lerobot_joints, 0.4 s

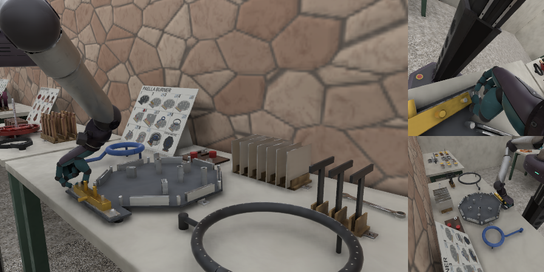R joints 77 108 37 109 90 -61 63, 184 -48 842, 0 0 -100, -85 53 0, 3, tips 17 34 107, 19 57 109, 7 45 62, -10 43 55, -22 42 51. Torso joints 961. Base. Camera 157 -1024 1189, 41 89 -22, 91 -42 -2
{"j1.pos": 77.0, "j2.pos": 108.3, "j3.pos": 37.0, "j4.pos": 108.5, "j5.pos": 90.0, "j6.pos": -61.1, "j7.pos": 63.5, "grip.pos": 3, "thumb_x.pos": 16.6, "thumb_y.pos": 33.6, "thumb_z.pos": 106.6, "index_x.pos": 18.6, "index_y.pos": 57.3, "index_z.pos": 108.5, "middle_x.pos": 6.5, "middle_y.pos": 45.1, "middle_z.pos": 62.1, "ring_x.pos": -10.1, "ring_y.pos": 42.9, "ring_z.pos": 55.3, "little_x.pos": -22.4, "little_y.pos": 41.9, "little_z.pos": 50.8, "t1.pos": 961.2, "forward.pos": 0.0, "left.pos": 0.0, "turn_left.pos": 0.0}

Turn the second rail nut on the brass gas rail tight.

{"j1.pos": 57.1, "j2.pos": 108.0, "j3.pos": 34.5, "j4.pos": 110.3, "j5.pos": 79.8, "j6.pos": -70.9, "j7.pos": 49.5, "grip.pos": 12, "thumb_x.pos": 16.5, "thumb_y.pos": 27.3, "thumb_z.pos": 106.7, "index_x.pos": 17.4, "index_y.pos": 64.2, "index_z.pos": 107.6, "middle_x.pos": 6.5, "middle_y.pos": 44.1, "middle_z.pos": 68.1, "ring_x.pos": -10.1, "ring_y.pos": 41.4, "ring_z.pos": 59.3, "little_x.pos": -21.8, "little_y.pos": 40.5, "little_z.pos": 52.3, "t1.pos": 961.5, "forward.pos": 0.0, "left.pos": 0.0, "turn_left.pos": 0.0}
